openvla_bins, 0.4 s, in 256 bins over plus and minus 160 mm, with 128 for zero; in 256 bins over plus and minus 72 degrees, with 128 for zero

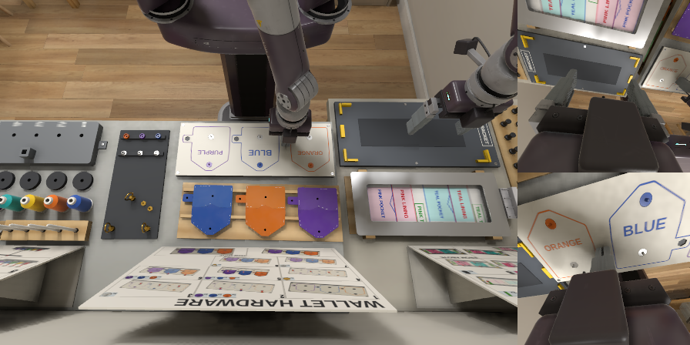R 73 -87 720, 1 31 95, -100 -4 2, 2. L 376 -97 563, 0 32 95, -100 -1 1, 94. Base. Camera 682, 0 -32 -95

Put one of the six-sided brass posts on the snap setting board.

128 128 128 128 128 128 46 128 128 128 128 128 128 255 128 128 128
